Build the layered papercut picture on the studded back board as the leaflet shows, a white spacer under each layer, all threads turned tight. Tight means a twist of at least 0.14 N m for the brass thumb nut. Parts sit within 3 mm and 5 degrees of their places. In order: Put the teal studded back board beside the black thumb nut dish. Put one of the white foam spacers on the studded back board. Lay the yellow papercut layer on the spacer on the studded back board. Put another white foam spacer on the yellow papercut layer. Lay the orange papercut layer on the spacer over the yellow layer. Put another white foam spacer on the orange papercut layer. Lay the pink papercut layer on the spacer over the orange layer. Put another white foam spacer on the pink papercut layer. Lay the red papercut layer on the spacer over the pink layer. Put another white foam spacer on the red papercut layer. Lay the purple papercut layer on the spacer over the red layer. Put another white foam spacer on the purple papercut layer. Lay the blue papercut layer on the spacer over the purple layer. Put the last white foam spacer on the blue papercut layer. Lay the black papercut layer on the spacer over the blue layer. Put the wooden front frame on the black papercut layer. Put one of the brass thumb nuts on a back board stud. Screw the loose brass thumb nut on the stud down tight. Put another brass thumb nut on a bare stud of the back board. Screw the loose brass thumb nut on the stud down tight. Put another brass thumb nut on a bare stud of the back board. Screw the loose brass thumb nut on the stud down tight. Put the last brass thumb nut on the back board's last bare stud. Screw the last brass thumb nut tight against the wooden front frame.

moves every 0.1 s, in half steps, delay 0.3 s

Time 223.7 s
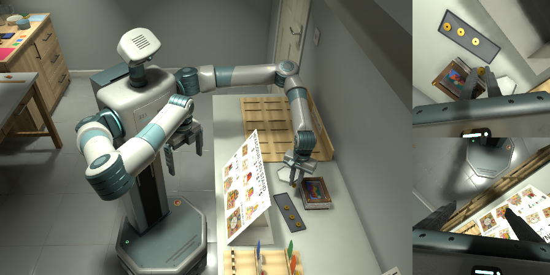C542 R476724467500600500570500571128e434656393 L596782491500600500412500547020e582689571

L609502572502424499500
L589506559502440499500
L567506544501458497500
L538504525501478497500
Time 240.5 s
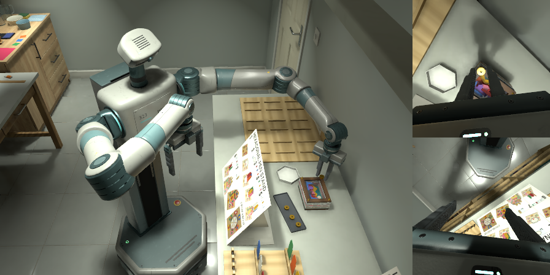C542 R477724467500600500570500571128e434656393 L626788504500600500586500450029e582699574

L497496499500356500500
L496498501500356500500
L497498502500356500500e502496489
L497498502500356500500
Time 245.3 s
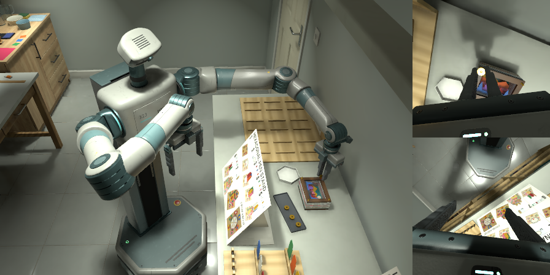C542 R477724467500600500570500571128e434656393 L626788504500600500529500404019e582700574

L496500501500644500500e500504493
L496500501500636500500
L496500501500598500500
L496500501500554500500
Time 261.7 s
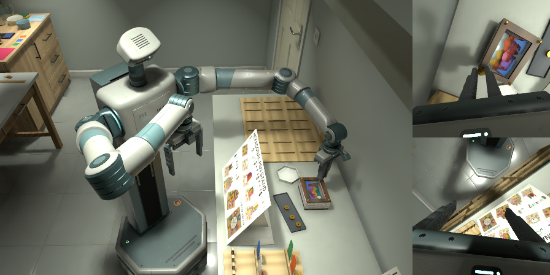C542 R476724467500600500570500571128e434656393 L626788504500600500418500443019e582701574

L496496501
L497490499500492500500
L496490501500456500500
L496494501500414500500
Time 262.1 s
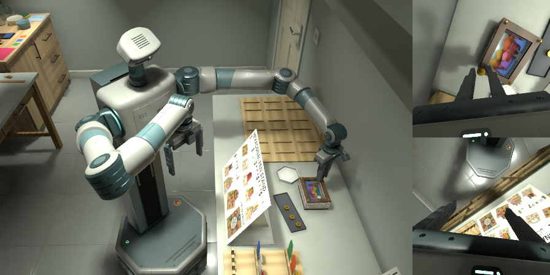C542 R477724467500600500570500571128e434656393 L626789504500600500417500444029e582701574

L497498499500382500500e501500490
L498498501500368500500
L497498499500366500500
L498496501500364500500e499498496
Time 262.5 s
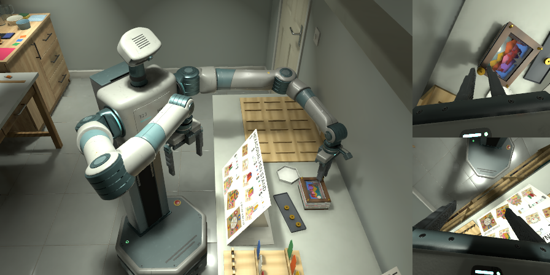C542 R476724467500600500570500571128e434655393 L626788504500600500437500423029e582701574

L496498501500364500500
L497496499502364499500
L497496499502364499500e501498487
L497496499502364499500
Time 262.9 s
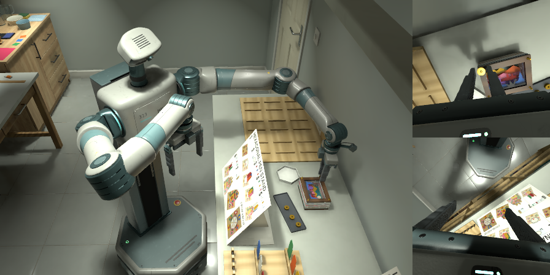C542 R477724467500600500570500571128e434656393 L626788504499600500509500400029e582701574

L498498501500364500500
L496498501500364500500e500498493
L497498502500364500500
L497496499500364500500
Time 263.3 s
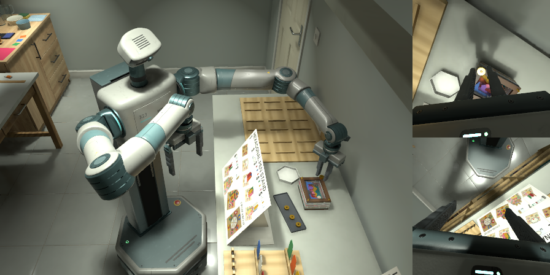C542 R477724467500600500570500571128e434656393 L626788503500600500577500436029e582700574

L497498499500364500500e501498490
L497498499500364500500
L497498499500364500500
L497496499500364500500
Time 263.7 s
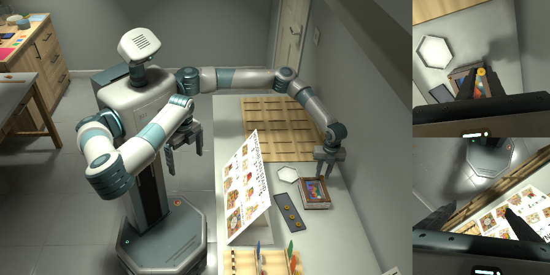C542 R477724467500600500570500571128e434656393 L626788504500600500600500499029e582700574

L496498501500364500500e500498493
L497496502500362500500
L496496501500362500500
L497496499500364500500e501496490
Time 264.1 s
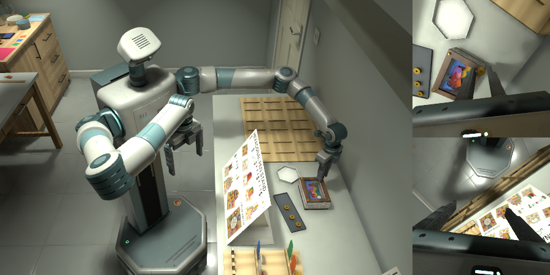C542 R477724467500600500570500571128e434655393 L626788503500600500564500577029e582700574

L497498499500364500500
L497498499500372500500
L498496501500408500500
L498496501500450500500
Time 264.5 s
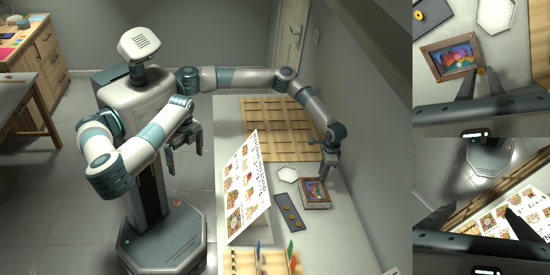C542 R477724467500600500570500571128e434655393 L626788504500600500501500600029e582699574

hold
hold
hold
hold
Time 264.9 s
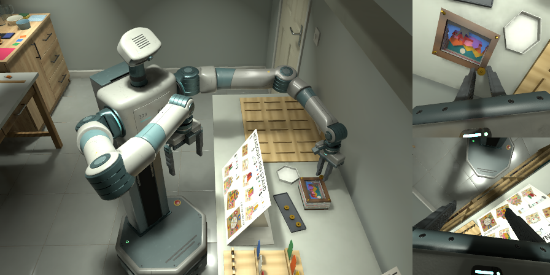C542 R477724467500600500570500571128e434656393 L626788504500600500444500583029e582699574

L496498501500500500471
hold
hold
hold
L497500499
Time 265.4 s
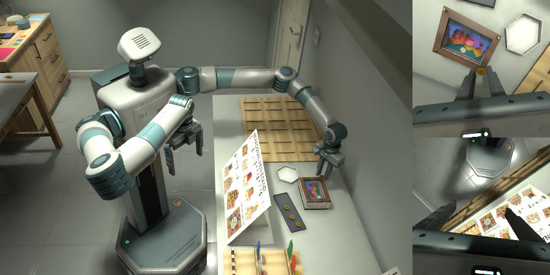C542 R477724467500600500570500571128e434656393 L626788504500600500444500583021e582699574

L497506499
L497510499500522500500
L497510499500564500500e499504491
L497510499500602500500e498506494
L496510501500624500500e500506493
L496510501500632500500e499510496
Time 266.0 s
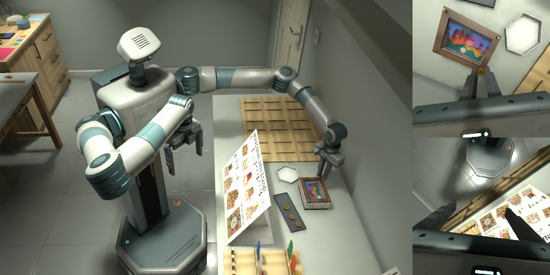C542 R476724467500600500570500571128e434656393 L626788504499600500445500584019e582699573

L496510501500634500500e499512496
L496510501500634500500e499512496
L496510501500634500500e500508493
L496510501500634500500e500508493
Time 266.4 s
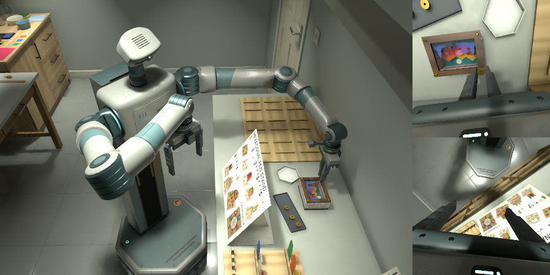C542 R476724467500600500570500571128e434656393 L626788504500600500514500599019e582699573

L496510501500636500500e500508493
L496510501500636500500e500508493
L497510502500634500500
L497510502500634500500
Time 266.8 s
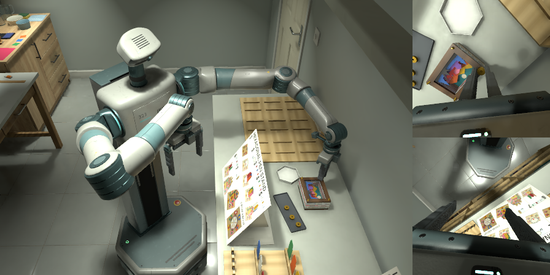C542 R476724467500600500570500571128e434656393 L626788504500600500572500569019e582699573

L497510502500634500500
L498510501500634500500e500508493
L497510499500634500500
L497510499500634500500
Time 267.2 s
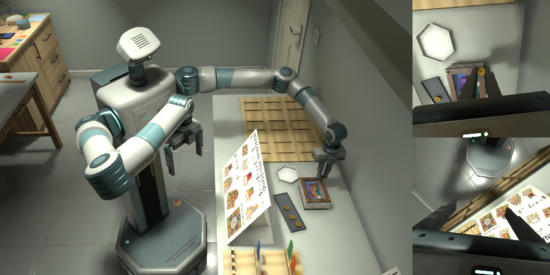C542 R476724467500600500570500571128e434656393 L626788503500600500600500499019e582700573

L497510499500634500500
L498510501500634500500e500508493
L498510501500636500500e500504493
L498510501500636500500e500504493
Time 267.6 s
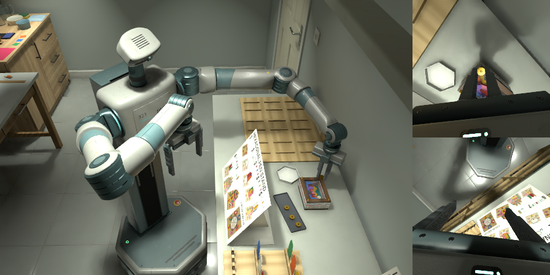C542 R476724467500600500570500571128e434656393 L626788504500600500565500424019e582701573

L498510501500634500500e499510496
L498510501500612500500e499508496
L498510501500570500500
hold
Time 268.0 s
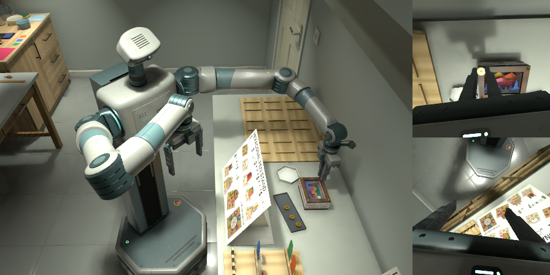C542 R476724467500600500570500571128e434656393 L626788504500600500503500400019e582701573

L497510499500510500500
hold
hold
L497508499502508499500
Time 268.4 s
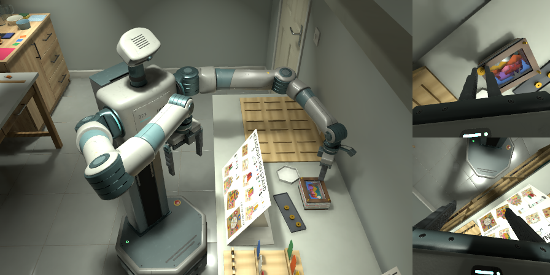C542 R476724467500600500570500571128e434656393 L626788504500600500456500410019e582701573

L497506499503516498500
L498504501503522498500
L498502501505524497500
L498502501503518498500
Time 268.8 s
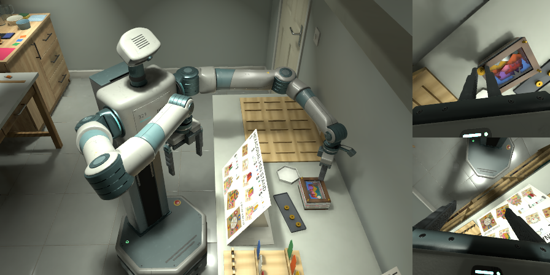C542 R476724467500600500570500571128e434656393 L626788504500600501453501411019e582701573

hold
hold
hold
L497500499502504499500
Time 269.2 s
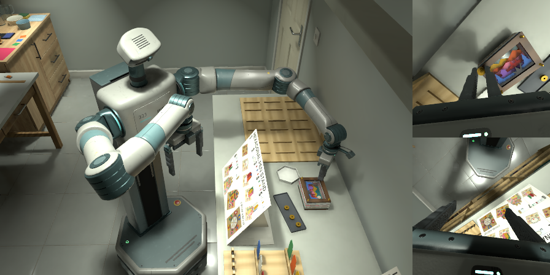C542 R477724467500600500570500571128e434656393 L626788504501600503443503418019e582701573

L497500499503508498500
hold
hold
hold
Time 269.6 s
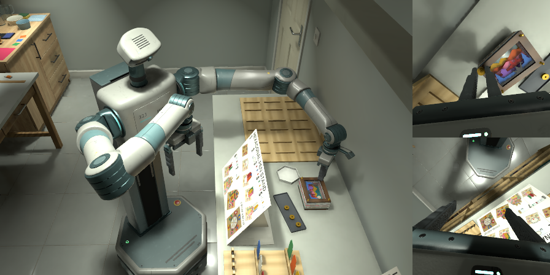C542 R477724467500600500570500571128e434656393 L626788504501600503442503419019e582701573

L497498502497502502500
L497496502493502504510
L497496502493502504507
hold
L497496499498500501503
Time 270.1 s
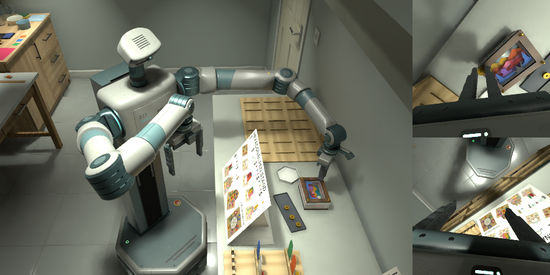C542 R477724467500600500570500571128e434656393 L626788503502600503440504420019e582700572

hold
L497496499
L494494499
L489478495500496500500
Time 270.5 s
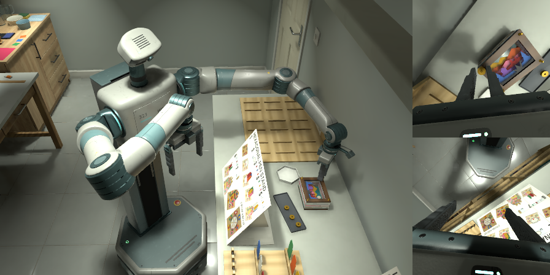C542 R477724467500600500570500571128e434656393 L626788504500600500440500420031e582701574

L485462491500488500500
L480460487499454498500
L475472483500418500500e500484493
L468488480500388500500
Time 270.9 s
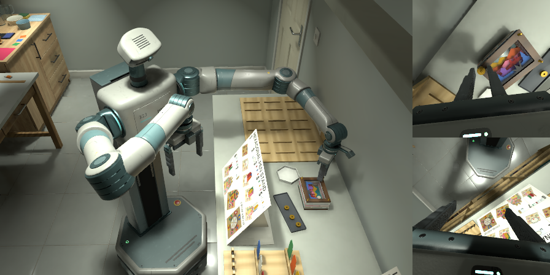C542 R477724467500600500570500571128e434656393 L626787503499600500441500419031e582700574

L462496475500376500500
L458498473500374500500
L456498469500374500500e501500483
L454498470500374500500e502496477
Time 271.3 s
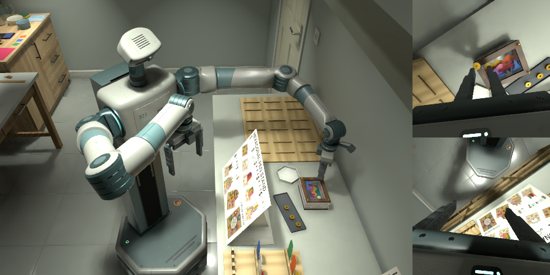C542 R476723467500600500570500571128e434655393 L622783501500600500474500404031e582698574

L454500470500372500500e502494475
L454500470500370500500e500498478
L454500470500368500500e500500478
L453500469500368500500e501498476
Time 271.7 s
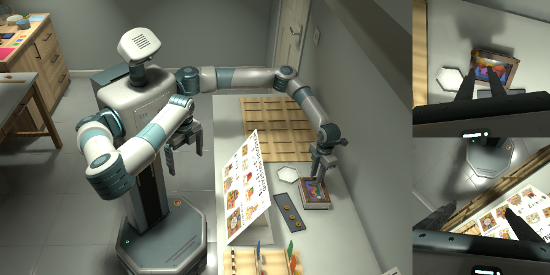C542 R477724467500600500570500571128e434656393 L615783495500600500552500415031e582697572

L453500469500368500500
L453500469498368501500
L453498469498366501500
L454500470498366501500e501500468
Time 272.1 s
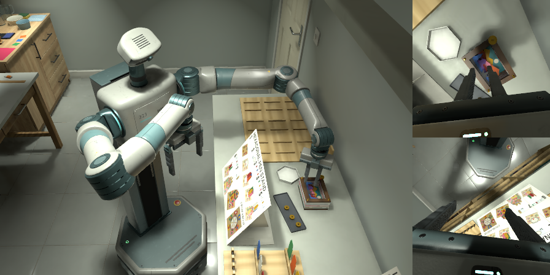C542 R477724467500600500570500571128e434656393 L608783490500600500597500474031e582697569

L454500470501366502500
L454500470501366502500
L457502471500366500500
L458504473500366500500e499504472
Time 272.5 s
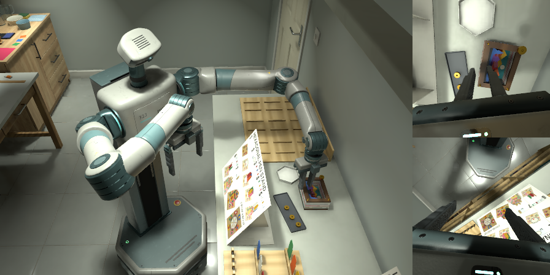C542 R477724467500600500570500571128e434656393 L601784486500600500592500540031e582697567

L459506474500368500500e499502472
L458514473498368501500e498504468
L450524468500370500500
L449534466500372500500
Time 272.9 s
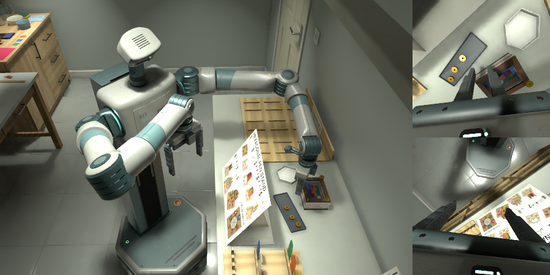C542 R477724466500600500570500571128e434655393 L594785480500600500529500596031e582697562

L454542470500376500500
L466548477499402498500e495528467
L476554485498442501500e495528474
L486544493
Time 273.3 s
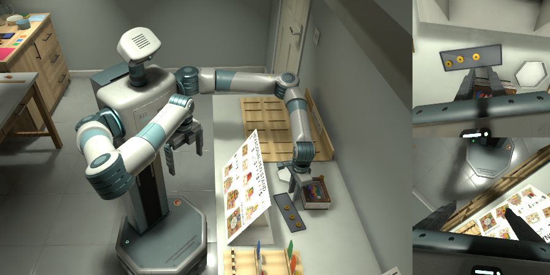C542 R477724467500600500570500571128e434655393 L587788476500600501465499594031e582698558

L492526496
hold
L497500499499500498500
hold
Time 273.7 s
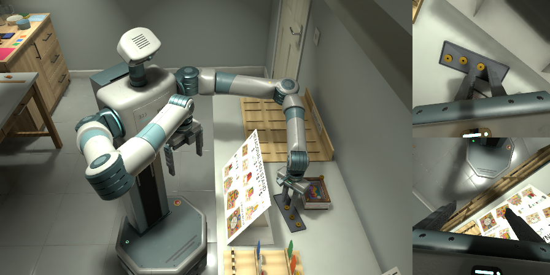C542 R477724466500600500570500571128e434655393 L583797473499600500429499570031e581703553

hold
hold
L496504498
L495512496
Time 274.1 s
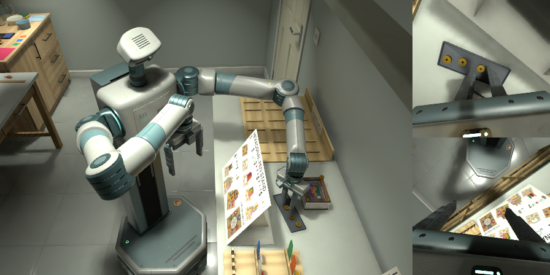C542 R476724466500600500570500571128e434655393 L583798472500600500429500570031e581703553

L495520496
L497520499
hold
hold
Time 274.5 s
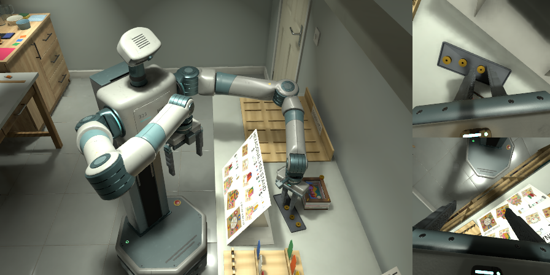C542 R477724466500600500570500571128e434655393 L582800472500600500429500570031e581704553

hold
L497498499500500500486
hold
hold
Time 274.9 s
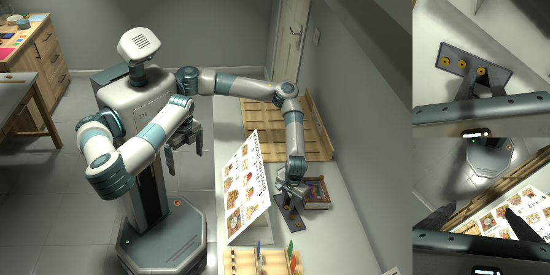C542 R477724466500600500570500571128e434655393 L582802472500600500429500570031e581705552

hold
L498496501
L498482501
L498468501
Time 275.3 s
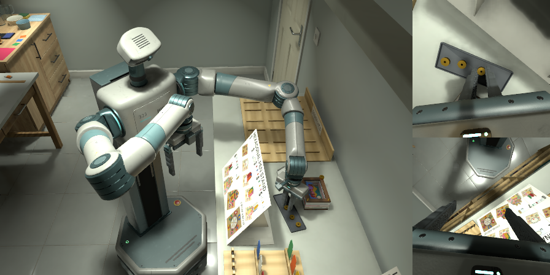C542 R477724466500600500570500571128e434655393 L582802472500600500429500570020e581706552

L497456499
L496456501
L496468501
L497482502
hold
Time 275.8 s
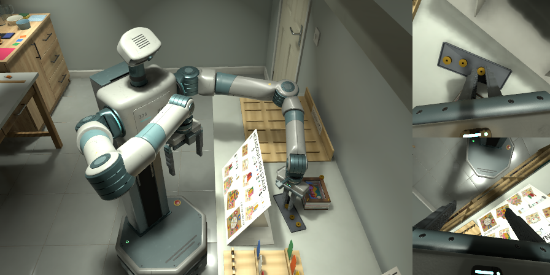C542 R477724466500600500570500571128e434655393 L583797472500600500429500570020e581703553

L498496501
hold
hold
L506482501500494500500
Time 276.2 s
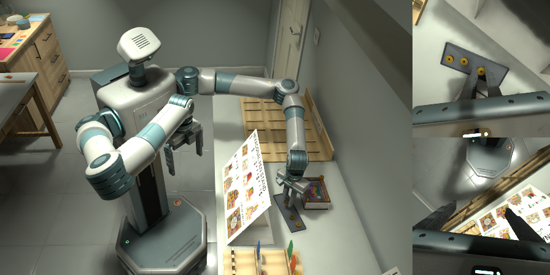C542 R477724466500600500570500571128e434655393 L582794472500600500429500570020e581702554

L518464502500488500500
L542442506500480500500
L563432509500470500500e502468503
L585438513500448500500e502468503
L604456516502424499500
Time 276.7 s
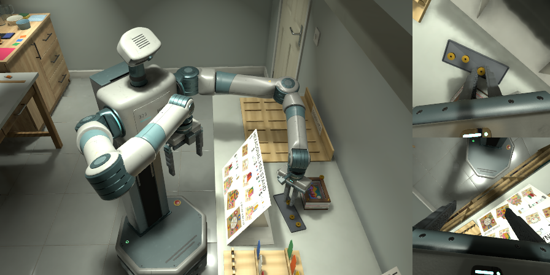C542 R477724466500600500570500571128e434655393 L585790472499600500425500566020e582700555

L615474518502408499500
L619488518502406499500
L616496517499418498500
L606502516501430497500
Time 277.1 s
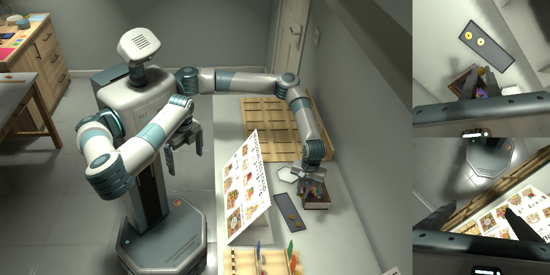C542 R476724467500600500570500571128e434656393 L601782475499600500406499534020e582696555

L585506513501444497500
L563508509501456497500
L537506505501472497500
hold
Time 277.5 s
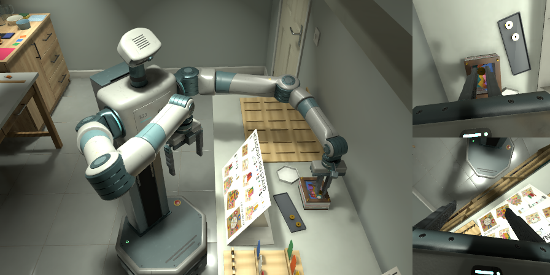C542 R477724467500600500570500571128e434656393 L620782477499600500400499491020e581698551

hold
hold
L498498501499500498500
hold
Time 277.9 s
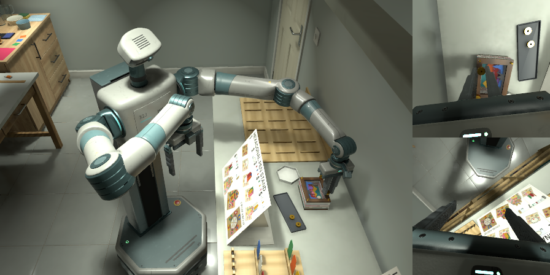C542 R477724466500600500570500571128e434656393 L625783478499600500402499479020e581700549

hold
L496496498
L497496492
L497496488
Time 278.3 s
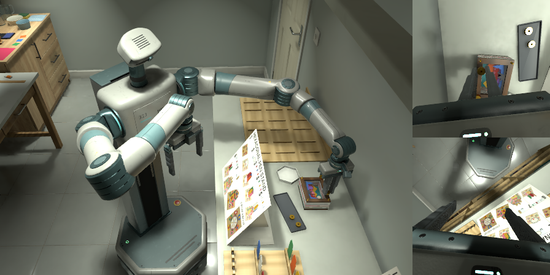C542 R477724467500600500570500571128e434656393 L625783478500600500402500479020e581700549

L498498487
L498498487
L500498486
L500498486
L498498487
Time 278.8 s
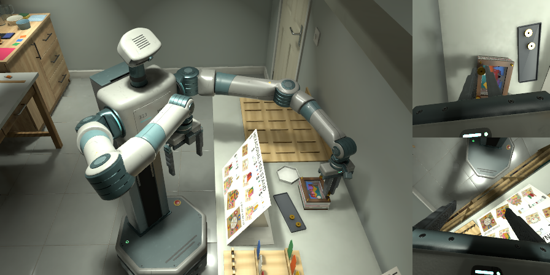C542 R477724467500600500570500571128e434656393 L625783476500600500402500479020e580700548

L498500489
L499500491
L498500494
hold
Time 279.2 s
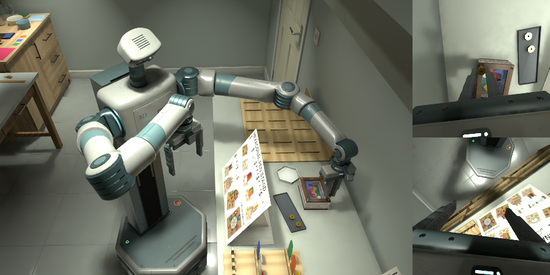C542 R477724466500600500570500571128e434656393 L626784474500600500402500479020e580700544

L499502498e497500481
L497504499
L497508499
L497508502
